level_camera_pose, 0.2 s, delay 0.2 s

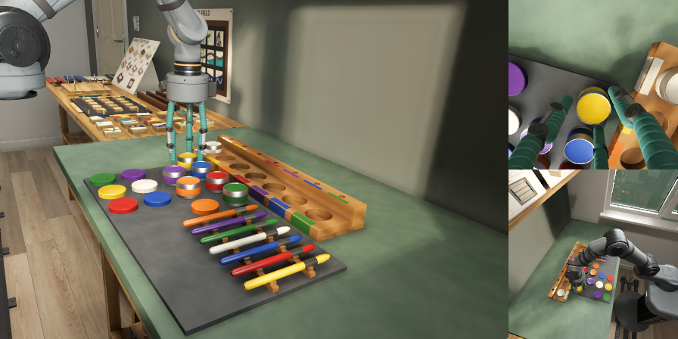R -153 310 947, -1 100 0, -5 0 100, 62. Base. Camera 1158, 2 34 94, 100 -5 0
R462578487499600500495500600062 B500500500

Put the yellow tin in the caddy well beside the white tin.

R462579487500600500495500600062
